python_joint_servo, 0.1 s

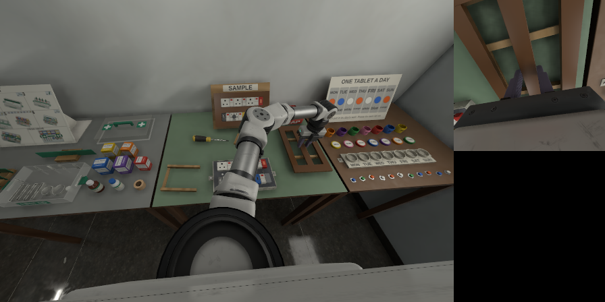R joints 14 89 103 59 85 79 -71, 723 -444 35, 0 1 -100, -3 -100 -1, 30. Torso joints 664. Base. Head -4 53. Camera 244 -6 648, 61 -5 -79, -8 -100 0
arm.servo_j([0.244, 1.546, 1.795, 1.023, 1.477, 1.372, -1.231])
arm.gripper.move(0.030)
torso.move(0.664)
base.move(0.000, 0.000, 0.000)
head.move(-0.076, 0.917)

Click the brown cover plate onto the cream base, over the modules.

arm.servo_j([0.240, 1.554, 1.791, 1.030, 1.473, 1.377, -1.234])
arm.gripper.move(0.000)
head.move(-0.079, 0.917)
